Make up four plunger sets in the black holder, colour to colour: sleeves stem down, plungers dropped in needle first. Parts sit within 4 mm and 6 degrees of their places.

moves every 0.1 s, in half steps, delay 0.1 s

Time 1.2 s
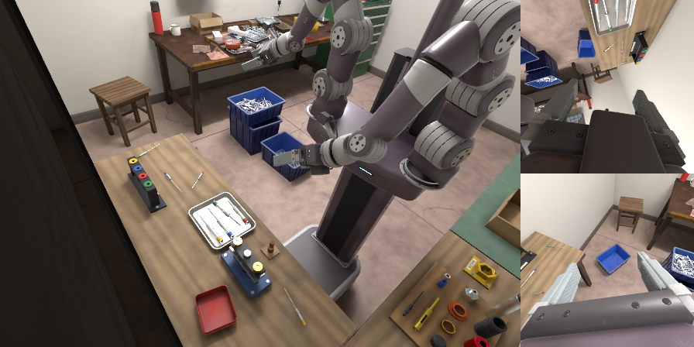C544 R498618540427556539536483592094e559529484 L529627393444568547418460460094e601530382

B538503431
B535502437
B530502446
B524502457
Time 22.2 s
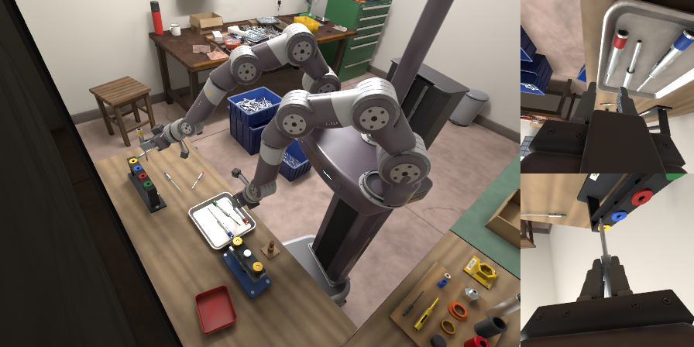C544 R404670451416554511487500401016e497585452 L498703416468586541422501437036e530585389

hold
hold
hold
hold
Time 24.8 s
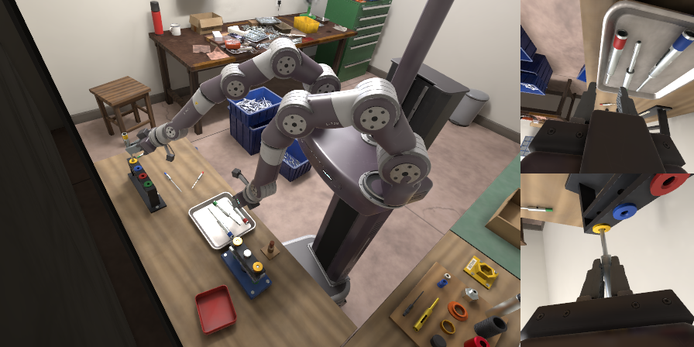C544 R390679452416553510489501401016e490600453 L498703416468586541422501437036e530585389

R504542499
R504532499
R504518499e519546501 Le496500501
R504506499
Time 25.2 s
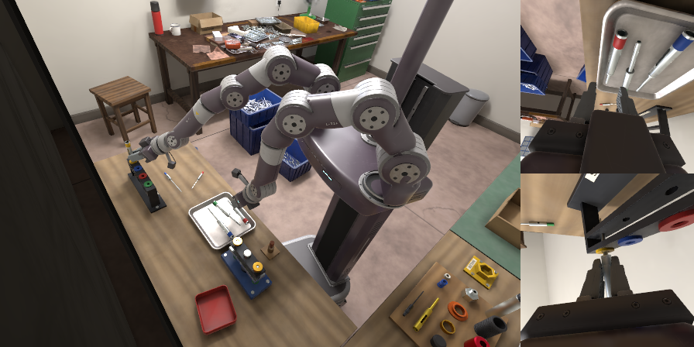C544 R390687452416553510489501401016e489609453 L498703416468586541422501437036e530585389

hold
hold
hold
R504498499500500500512
hold
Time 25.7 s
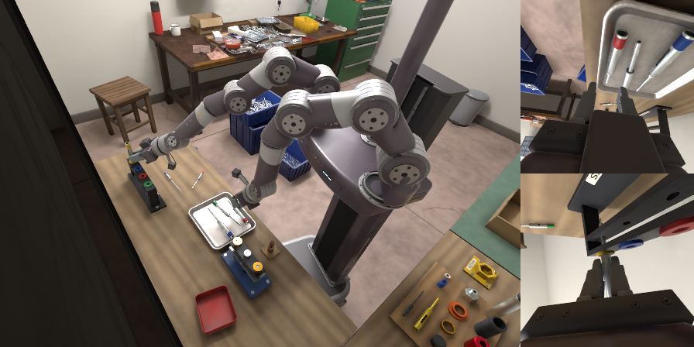C544 R390688452416553510489501401016e492613454 L498703416468586541422501437036e530585389

hold
hold
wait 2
R528496495
R554496493500500500503
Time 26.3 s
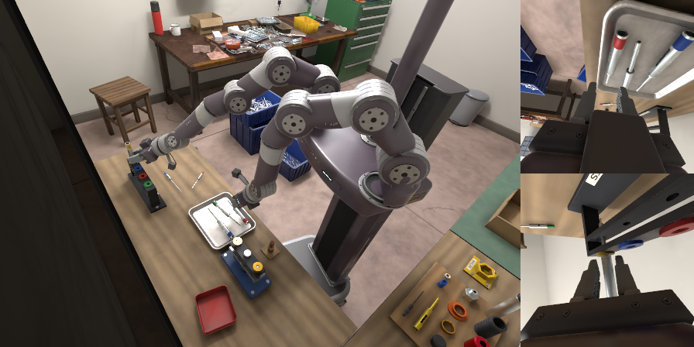C544 R390688452416553510489501401028e492613454 L498703416468586541422501437036e530585389

R563494495500506500500
R562494499498512499500
R559496506494526493500
R561500514492540485500
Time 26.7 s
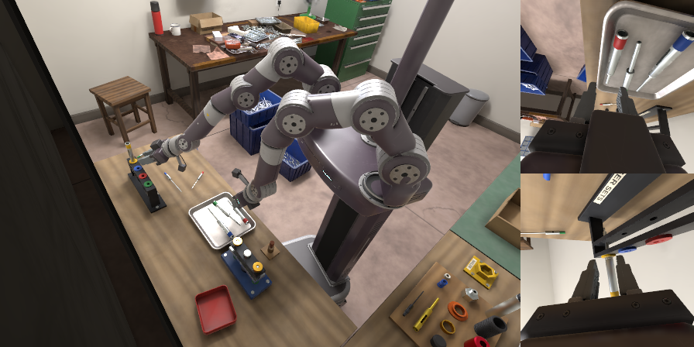C544 R402687451416553512485500401031e498607452 L498703416468586541422501437036e530585389

R567506520490546478500
R570508524488544470500
R567508522486538462500
R566510523485534458500
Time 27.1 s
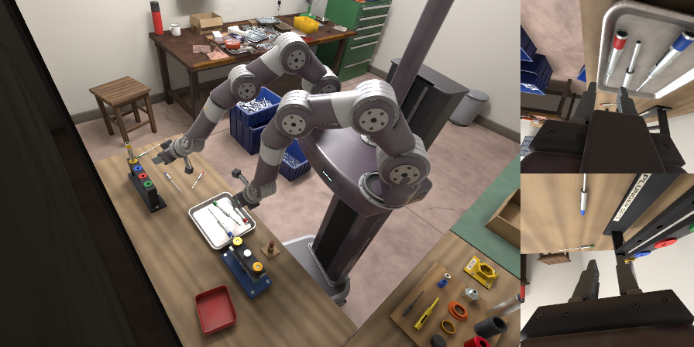C544 R415689456432566531457498410031e496596447 L498703415468586541422501437036e530585389

R559508520485534458500
R552508518484536461500
R547508515481538464500
R547508513479538464500
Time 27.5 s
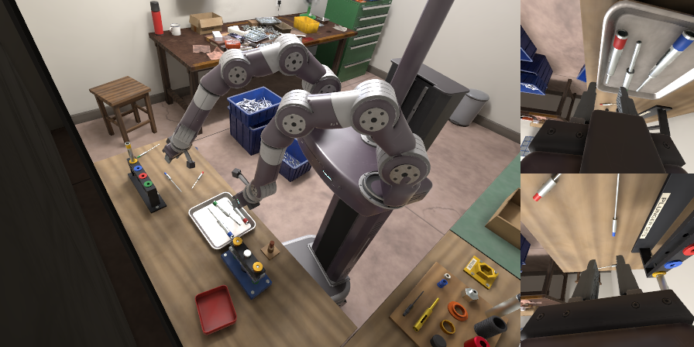C544 R428691460463586536436505424031e489586447 L498703416468586541422501437036e530585389

R544508512475538467500
R542508510472538470500
R539506509468538473500
R536506505467538475500
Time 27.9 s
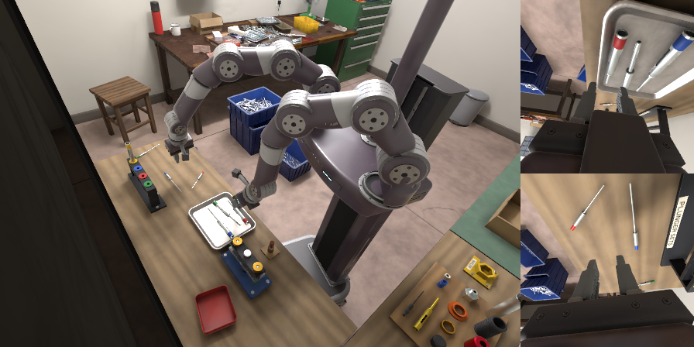C544 R437694463495596526419511443031e484584453 L498703416468586541422501437036e530585389

R532504504467540482500
R530504505467542485500
R526504504467544490500
R526506504465544492500
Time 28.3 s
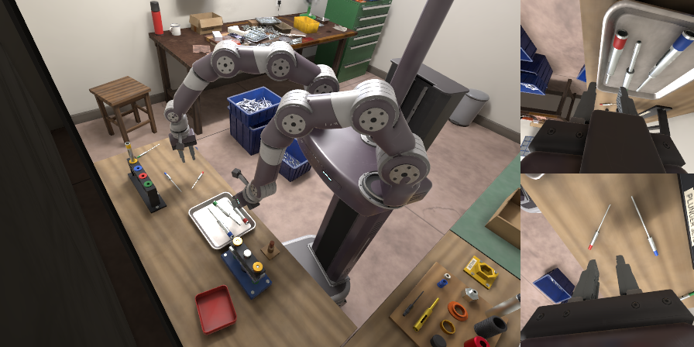C544 R443695464513599501407512466031e482586463 L498703416468586541422501437036e530585389

R526506506466542496500
R524506506466542502500
R525506508465542507500
R523508511463540509500
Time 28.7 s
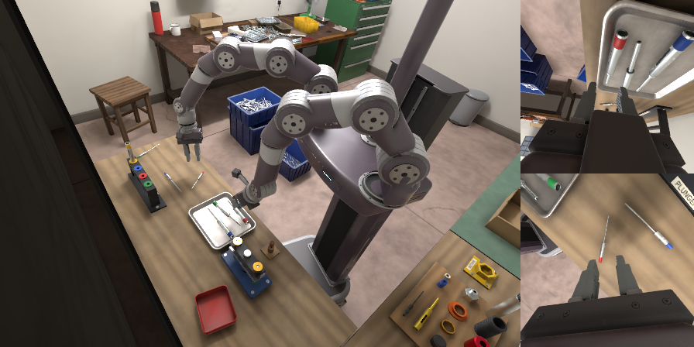C544 R448697465511595472401510495031e484587475 L498703416468586541422501437036e530585389

R524512513464536513500
R524516515469534516500
R520522514479526516500
R515526511486516512500
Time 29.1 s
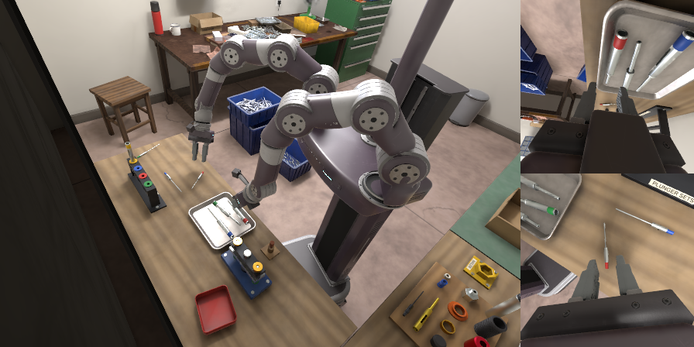C544 R453700467492585448402503521031e489590487 L498703416468586541422501437036e530585389

R510516506493508506500
hold
hold
hold
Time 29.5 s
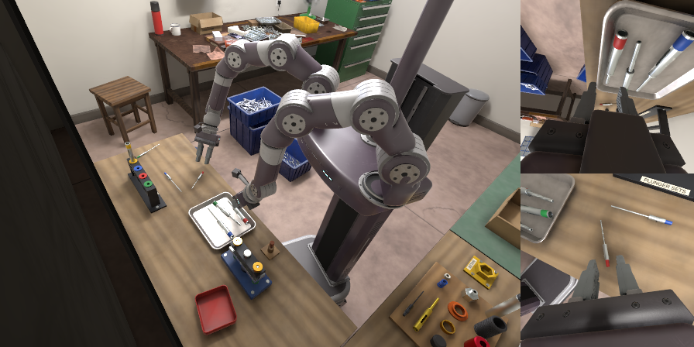C544 R455704469483581443404500529031e491594491 L498703416468586541422501437036e530585389

R502514485500500500490 L496524501499500502486
R500532477 L492546502
R499544480500498500500 L494546500
R501546487 L496534499
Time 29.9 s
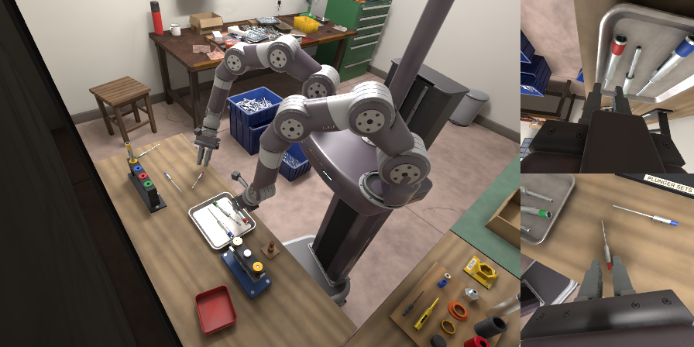C544 R455707466483581443404500529021e490597490 L497708416468586540422500437022e529590390

R503536495 L500524498
R504524499 L501516496
R504510499 L499510494
R504502499 L496510493
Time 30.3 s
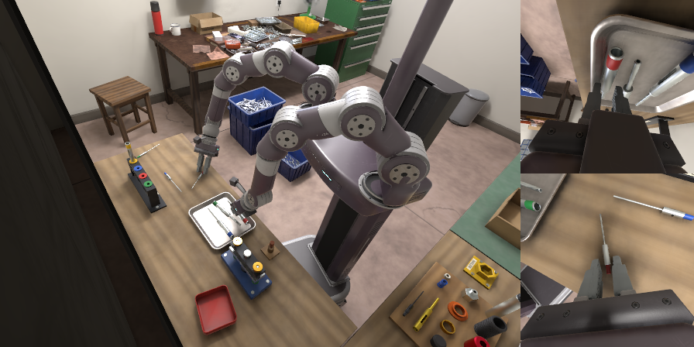C544 R455716465484580443404500528021e490605489 L496714416467586540422500437022e528596390

L494510493
L494510493
hold
hold
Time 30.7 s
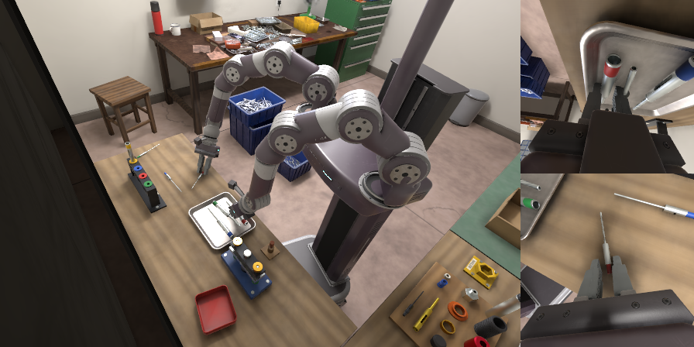C544 R455716465484581443404500528021e490606489 L495716414467586540422500437022e527598388

L502498500
hold
R502498500500500500479 L502498500500500500478
hold
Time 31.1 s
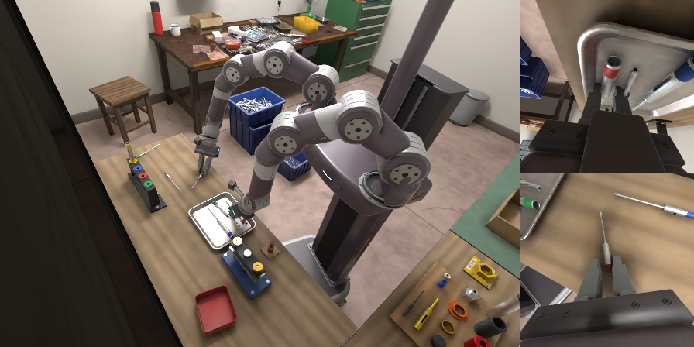C544 R455716465484581443404500528021e490606489 L494717414467586540422500437022e527599388

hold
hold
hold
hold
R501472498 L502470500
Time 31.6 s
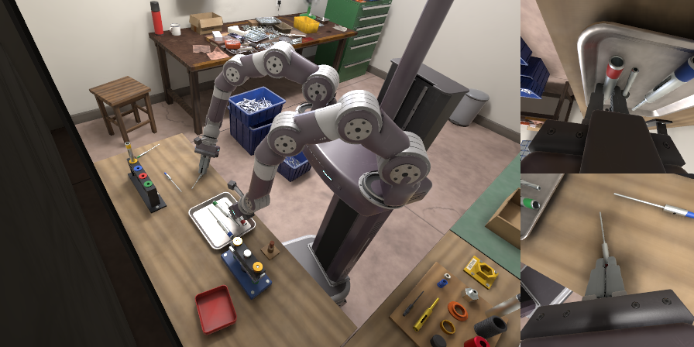C544 R455716465484580443404500528006e490606489 L494717414467586540422500437016e527599388

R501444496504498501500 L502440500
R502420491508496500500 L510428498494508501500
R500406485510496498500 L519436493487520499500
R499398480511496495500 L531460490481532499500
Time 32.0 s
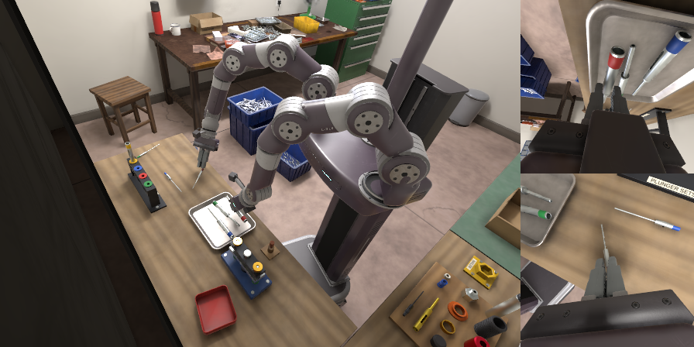C544 R454704464484583446404499527007e490595487 L495705414468587539420497441017e528589388

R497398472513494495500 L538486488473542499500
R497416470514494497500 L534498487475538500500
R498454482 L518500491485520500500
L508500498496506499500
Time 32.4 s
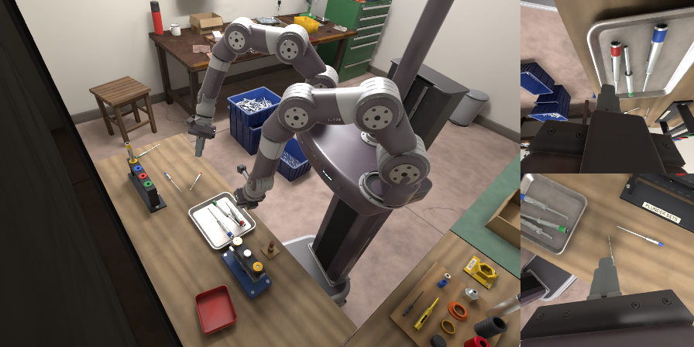C544 R453685459487588454403498523000e492574479 L502702412478592531407490464000e531581390

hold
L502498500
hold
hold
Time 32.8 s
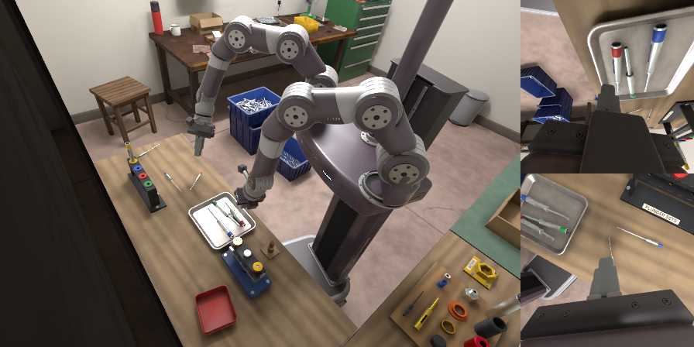C544 R453685459488588454403499523000e492573479 L502702412479593531407490466000e531581390

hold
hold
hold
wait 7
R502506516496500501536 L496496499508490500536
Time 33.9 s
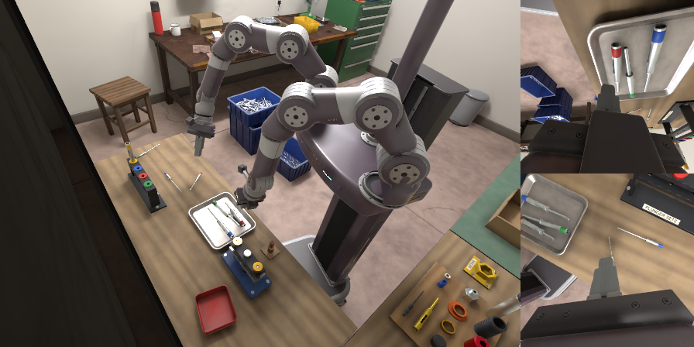C544 R453685459488588454403499523000e492573479 L502702412479593531407490465000e531580390

R500522533490502502500 L490492500515480500500
R501552535484502504500 L484494500521472501500
R501578531483502504500 L479500499525466500500
R501578520486502503500 L479510497520474499500
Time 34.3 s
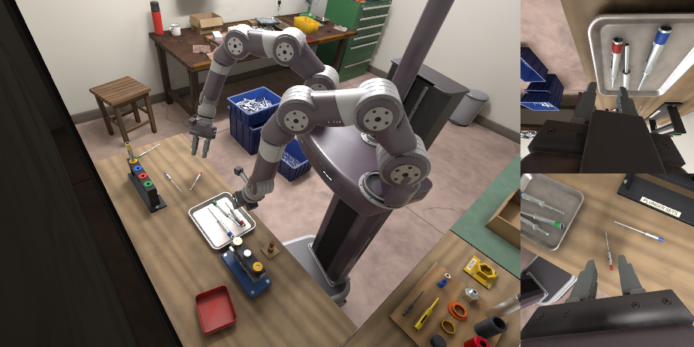C544 R453693465486583447403500524036e491580485 L499701412473589538414495450036e530581388

R502562510492502502500 L481516497513484501500
R502534501 L491512498506492500500
L500502498
hold
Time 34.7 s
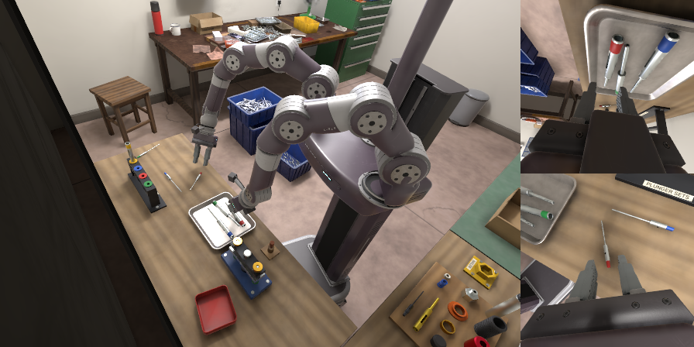C544 R453705467485580442403500525036e490595490 L495704412469586542420500440036e528586385

hold
R501514489500500500484 L498520507500500502485
R500530482 L493540512
R500542484 L494540510
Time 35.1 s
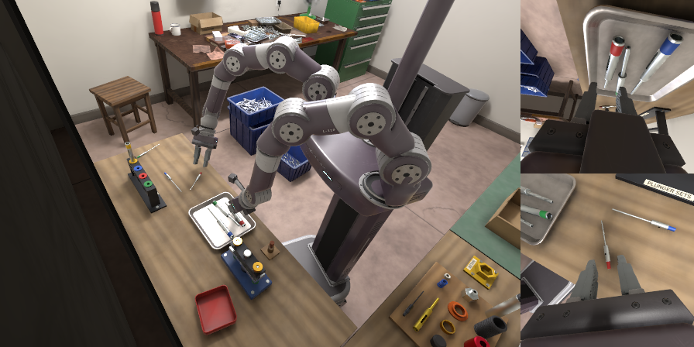C544 R453707466485580442403500525021e490597490 L495707413469585542420500440021e528588386

R502542491 L499530504
R505534495500500502500 L502522501
R503522497 L504514501
R502510500 L504508501
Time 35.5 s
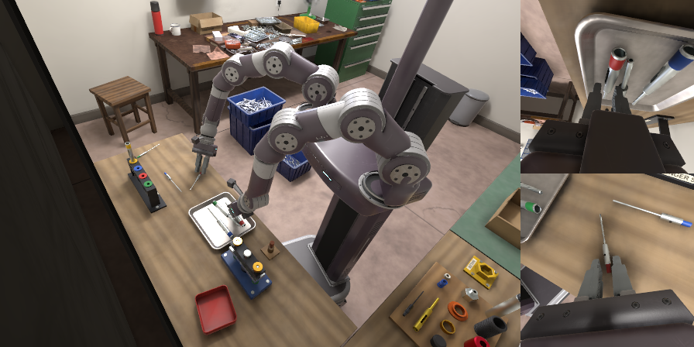C544 R453715464485580442403500525020e489605488 L494714414469585542420500440021e527596387

L504508501
R502498500 L504510501
L504510499
hold
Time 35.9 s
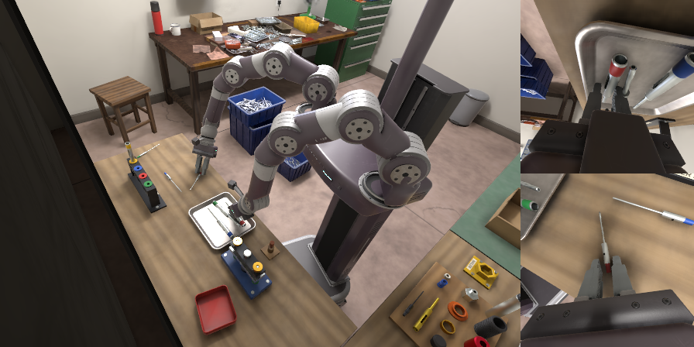C544 R453716464485580442403500525020e489607488 L495716414469585542420500440021e527598387

hold
hold
R502498500500500500480 L502498500500500500479
hold
